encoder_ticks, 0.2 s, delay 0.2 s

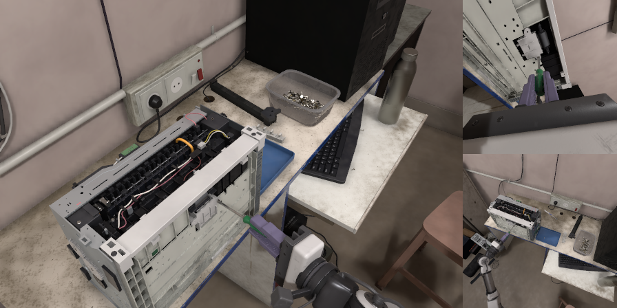R joints 84 3 -120 122 -61 -57 149, 751 148 946, 98 -21 -4, 1 -14 99, 15. Torso joints 682. Camera 543 493 1521, 44 -57 -70, -80 -60 -1
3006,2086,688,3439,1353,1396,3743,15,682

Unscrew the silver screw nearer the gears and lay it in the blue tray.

3047,2084,651,3434,1344,1408,3725,0,682
